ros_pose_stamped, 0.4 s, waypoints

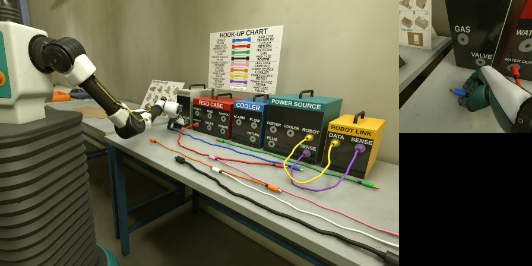R 613 -392 19, 36 50 -79, 81 -58 0, 12, tips 15 28 124, 15 66 125, 6 43 74, -10 41 66, -21 39 59. Base. Camera -706 -745 377, 95 13 -28, 14 -99 3
pose: {position: {x: 0.6133, y: -0.3916, z: 0.0195}, orientation: {x: -0.842, y: -0.432, z: -0.287, w: 0.148}}
gripper: {position: 0.0115}
thumb: {thumb_x: 0.0153, thumb_y: 0.0280, thumb_z: 0.1244}
index: {index_x: 0.0151, index_y: 0.0657, index_z: 0.1254}
middle: {middle_x: 0.0064, middle_y: 0.0434, middle_z: 0.0743}
ring: {ring_x: -0.0099, ring_y: 0.0405, ring_z: 0.0657}
little: {little_x: -0.0211, little_y: 0.0394, little_z: 0.0594}
base: {forward: 0.0000, left: 0.0000, turn_left: 0.000}

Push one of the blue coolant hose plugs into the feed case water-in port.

pose: {position: {x: 0.6129, y: -0.3918, z: 0.0106}, orientation: {x: -0.842, y: -0.432, z: -0.288, w: 0.148}}
gripper: {position: 0.0118}
thumb: {thumb_x: 0.0153, thumb_y: 0.0278, thumb_z: 0.1245}
index: {index_x: 0.0151, index_y: 0.0657, index_z: 0.1253}
middle: {middle_x: 0.0064, middle_y: 0.0436, middle_z: 0.0737}
ring: {ring_x: -0.0099, ring_y: 0.0405, ring_z: 0.0658}
little: {little_x: -0.0217, little_y: 0.0392, little_z: 0.0594}
